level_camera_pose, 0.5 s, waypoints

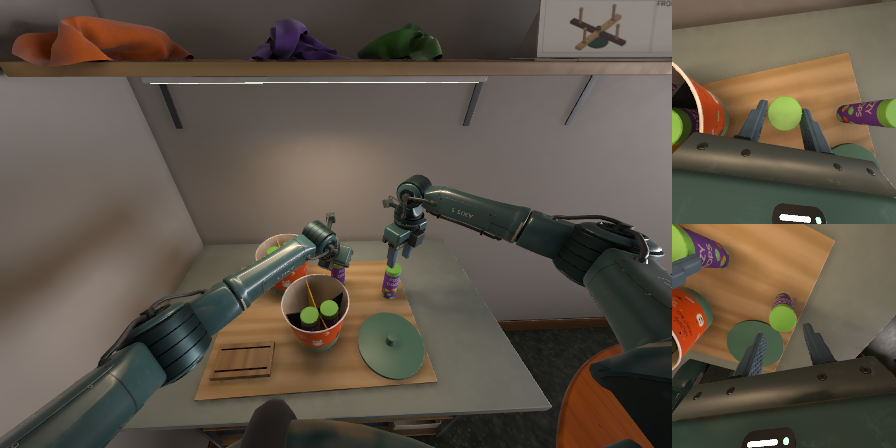R 173 452 453, -1 100 0, 80 1 60, 52. L 4 500 490, 21 85 49, 92 0 -38, 46. Base. Camera 628, 0 59 80, 100 0 0
R543613363499600500580501560052 L501625372521585549592500462046 B500500500

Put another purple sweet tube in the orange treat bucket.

R543613363499600500580500561052 L501620372521585549592500462040
